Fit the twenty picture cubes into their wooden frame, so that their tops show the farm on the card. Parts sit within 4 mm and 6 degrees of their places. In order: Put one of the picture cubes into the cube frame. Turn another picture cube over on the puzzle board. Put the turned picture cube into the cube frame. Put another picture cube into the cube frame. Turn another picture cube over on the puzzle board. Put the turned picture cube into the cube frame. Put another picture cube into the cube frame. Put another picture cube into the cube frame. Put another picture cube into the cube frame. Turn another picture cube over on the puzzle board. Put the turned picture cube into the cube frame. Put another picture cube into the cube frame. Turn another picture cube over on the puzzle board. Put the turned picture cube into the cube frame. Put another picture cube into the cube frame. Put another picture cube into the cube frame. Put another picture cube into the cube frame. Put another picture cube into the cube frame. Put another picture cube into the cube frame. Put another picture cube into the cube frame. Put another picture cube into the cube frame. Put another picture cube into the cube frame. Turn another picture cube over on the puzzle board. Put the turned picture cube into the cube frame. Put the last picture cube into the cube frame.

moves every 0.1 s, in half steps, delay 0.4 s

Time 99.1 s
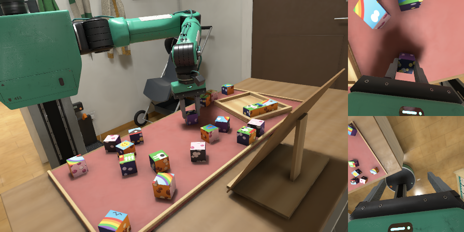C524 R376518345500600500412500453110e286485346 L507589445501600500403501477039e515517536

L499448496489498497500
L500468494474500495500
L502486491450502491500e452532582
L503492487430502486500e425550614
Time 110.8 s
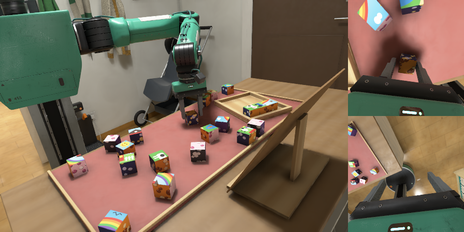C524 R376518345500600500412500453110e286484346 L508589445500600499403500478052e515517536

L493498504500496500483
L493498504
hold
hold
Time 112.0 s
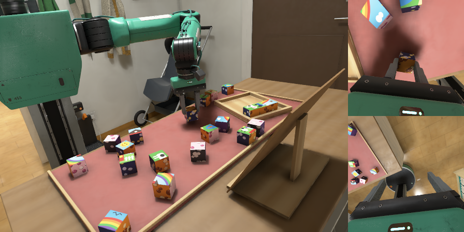C524 R376518345500600500412500453110e286485346 L507582445500600499403500476039e515517537

L503494487431502484500e427552611
L502494485419502483500
L500492485421502484500
L499492490438502486500
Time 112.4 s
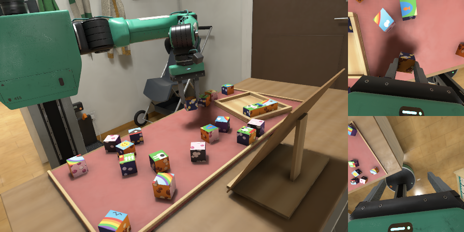C524 R376518345500600500412500453110e286485346 L508575444505598481403500476039e510519547

L498498492458502491500e444532546
L499528496478500496500e474518520
L498558501491500498509e494510502
L497562503
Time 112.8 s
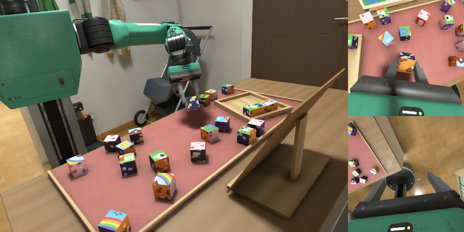C524 R376518346500600500412500453110e285484346 L509574441516572433403500477039e491529568

L497552505e512490491
L495536514e506480498
L492526523
L491520527
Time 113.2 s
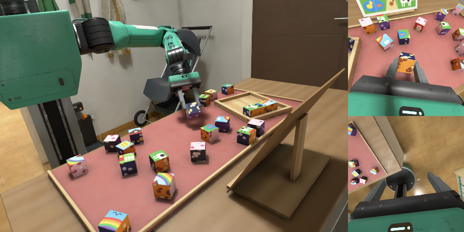C524 R376518345500600500412500453110e286485346 L509585441517568428403500477040e488532571

L493524527502500501512
L496516516
hold
hold
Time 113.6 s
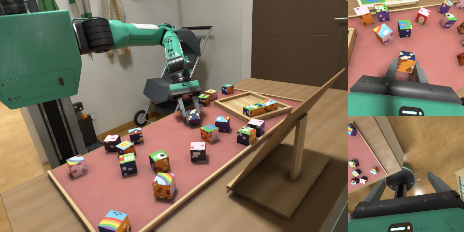C524 R376518346500600500412500453110e286485346 L508590445517567428403500477043e486530573

L498496501502500499500
L498496501513500503500
L500494500528500505500
L501494498550500509500e575472434
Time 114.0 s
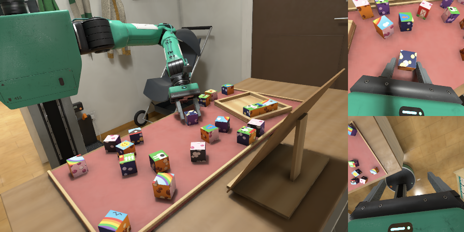C524 R376518345500600500412500453110e286485346 L508592446516568429403500477052e485529573

L503494495568500514500
L503490495577500516500
L499488496577500516500
L498488499561500512500
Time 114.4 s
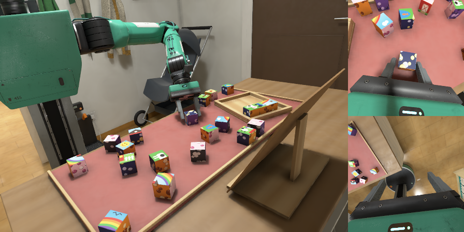C524 R376518346500600500412500453110e286485346 L508592446513581443403500477052e493525567

L498490501543498507500
L499494502524498504500
L499496502509500502500
hold
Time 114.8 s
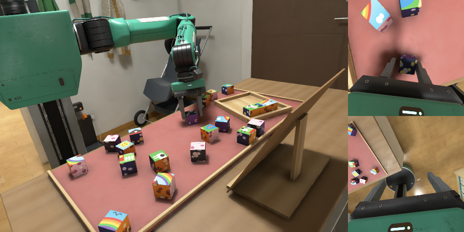C524 R376518345499600500412500453110e286485346 L508590444502599490403500478052e513518541

hold
L494500502
L492500502500500500483
hold
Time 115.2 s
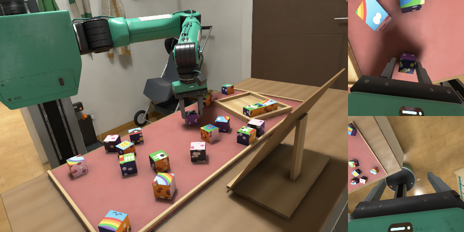C524 R376518346500600500412500453110e285485346 L508589445500600500403500477052e516517535

hold
hold
L496496501
L496478501
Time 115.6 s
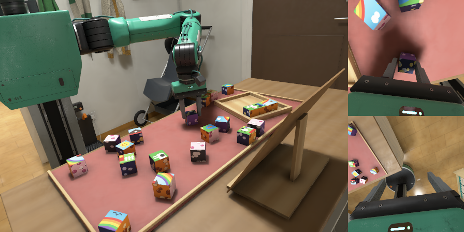C524 R376518345500600500412500453110e285485346 L508590445500600500403500477039e516517535

L498458501
L499440502
L499434502498500499500
L499446498489500497500
L500468494476500494500
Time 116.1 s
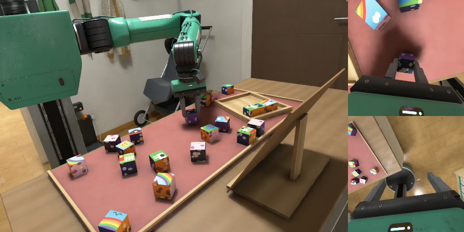C524 R376518345500600500412500453110e286485346 L507586445500600500403500477039e515517536

L501486489451500488500e454530581
L503494487429500484500e425552614
L500494485419500483500
L501492487421502484500
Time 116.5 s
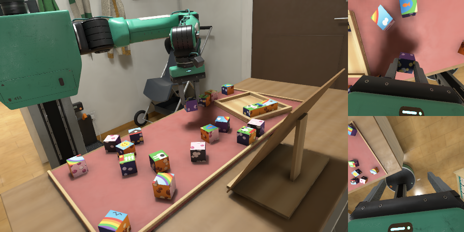C524 R376518345500600500412500453110e286485346 L508575444503599488403500477039e513517541

L499490490436502486500
L500498494458500491500e443532549
L499528496478500496500
L498558499491500498509
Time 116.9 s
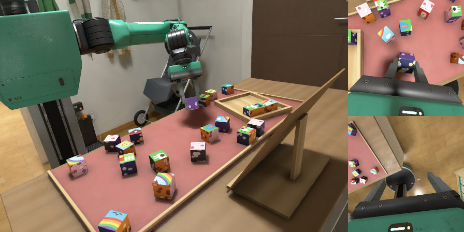C524 R376518346500600500412500453110e285485346 L509574441513581443403500477039e495528565

L496564501
L497552505
L495536514e504486499
L492524525
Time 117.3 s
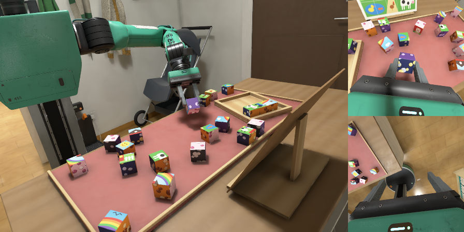C524 R376518345500600500412500453110e286485346 L509582440517568428403500477039e488532571

L491520527
L492522525502500501512
L496516516
hold
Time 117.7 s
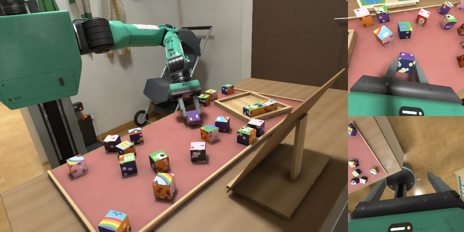C524 R376518345500600500412500453110e286485346 L508589444517567428403500477040e487530572

hold
L498496501502500499500
L498496501513500501500
L500494500528500505500
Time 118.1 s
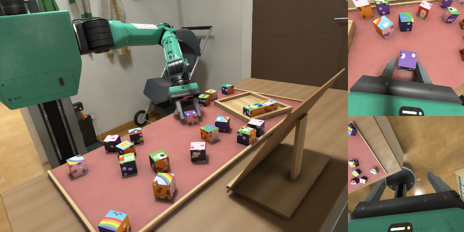C524 R376518345500600500412500453110e286485346 L508592446517568429403500477052e485529573

L501494498551500511500
L503492495568500514500
L501492496577500516500
L499488496577500516500
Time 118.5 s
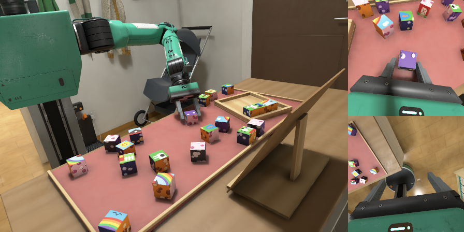C524 R376518346500600500412500453110e286485346 L508592446515575435403500477052e489527570

L498488499561500512500
L498490499541500507500
L499494502522500504500
L499496502
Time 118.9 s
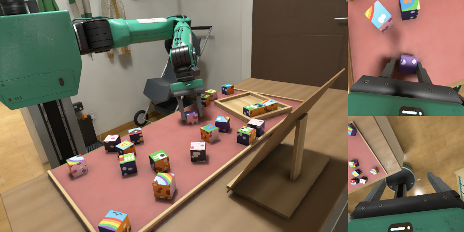C524 R376518345499600500412500453110e286485346 L508591445504598480403500477052e510519547

L499498502502500499500
hold
hold
L494498502
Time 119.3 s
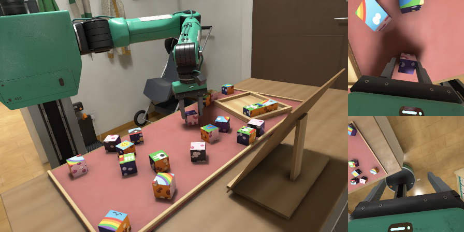C524 R376518345500600500412500453110e286485346 L508590445500600500403500478052e515517536

L492498502500498500483
L493498504
hold
hold
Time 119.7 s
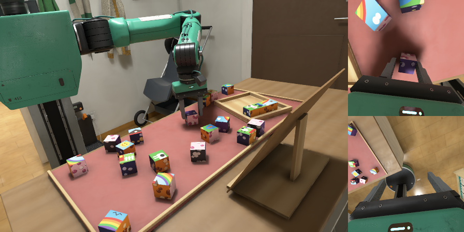C524 R376518345500600500412500453110e285485346 L508590445500600500403500478052e516517535

L498494501
L498478501
L498460501
L498442501
L498434501498500499500
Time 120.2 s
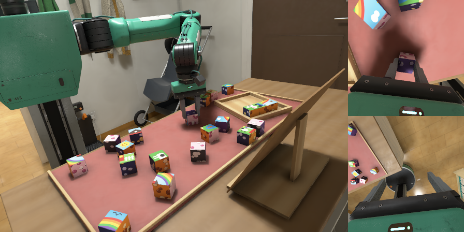C524 R376518345500600500412500453110e286485346 L507589445500600500403500477039e515517536

L499446498489500497500
L501468496476500494500
L501486489451500488500e454530581
L503494487429500484500e425548614
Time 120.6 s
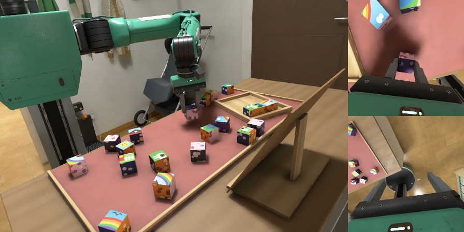C524 R376518345500600500412500453110e286485346 L507579445500600499403500477039e515517537

L502494485419502483500e404558628
L501490487421502482500e397554615
L499492490438502486500e418542579
L498498492458500491500e444530546
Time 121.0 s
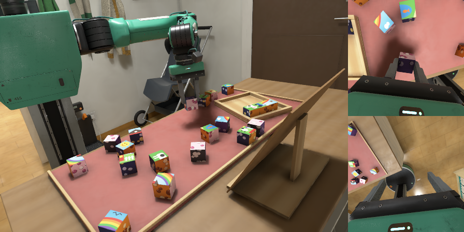C524 R376518345500600501412500453110e286485346 L508575443508595469403500477039e505522553

L499530496478500496500e474516520
L498558501491500498509e495506504
L499564502e507500494
L497550505e512490491
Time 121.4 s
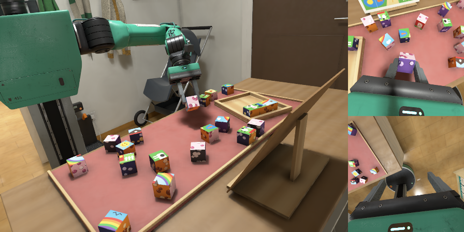C524 R376518346500600500412500453110e286485346 L509574441516572433403501477039e489531570

L494534514e506478498
L492526523e494484508
L491520527e483494515
L492524525502500501512e487500512
